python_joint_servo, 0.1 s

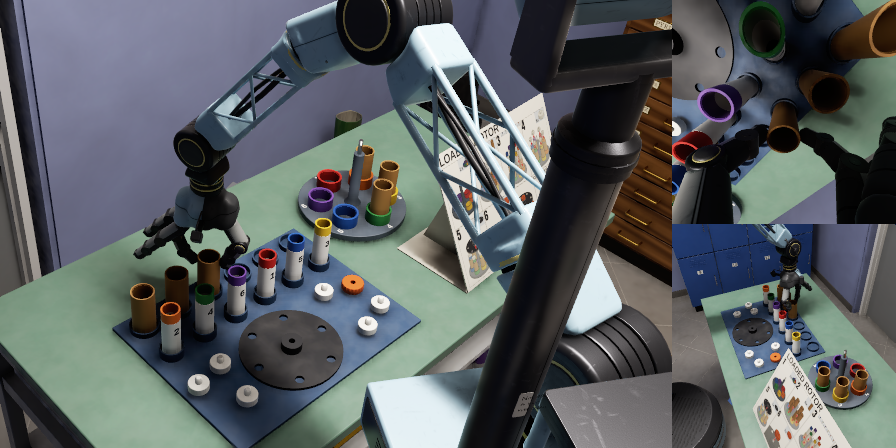R joints -22 53 13 91 -23 37 -21, 710 364 963, 6 -3 -100, 38 93 0, 40, tips 0 -33 176, 30 124 158, 0 30 178, -30 125 157. Torso joints 666. Camera -465 525 2007, 74 -26 -62, -25 -96 10
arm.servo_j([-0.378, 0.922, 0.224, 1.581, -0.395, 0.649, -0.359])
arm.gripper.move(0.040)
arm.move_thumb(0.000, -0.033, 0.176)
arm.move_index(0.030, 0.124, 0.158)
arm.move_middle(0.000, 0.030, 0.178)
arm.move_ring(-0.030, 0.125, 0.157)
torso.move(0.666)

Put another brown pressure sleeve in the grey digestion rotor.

arm.servo_j([-0.373, 0.899, 0.231, 1.585, -0.389, 0.667, -0.364])
arm.gripper.move(0.023)
arm.move_thumb(0.000, -0.018, 0.171)
arm.move_index(0.030, 0.117, 0.164)
arm.move_middle(0.000, 0.006, 0.169)
arm.move_ring(-0.030, 0.118, 0.163)
